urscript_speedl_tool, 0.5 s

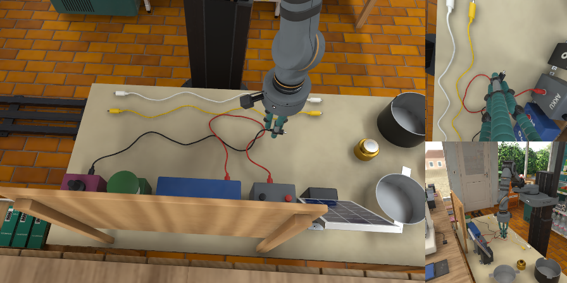R 168 700 381, 5 100 -1, 83 -4 -56, 21. Base. Camera 776, 0 90 44, 100 0 0

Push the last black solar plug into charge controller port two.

speedl(in_tool([-0.211, -0.122, -0.009, -0.01, -0.05, 1.07]), a=5)
rq_move(255)
set_base([0.000, 0.000, 0.000])
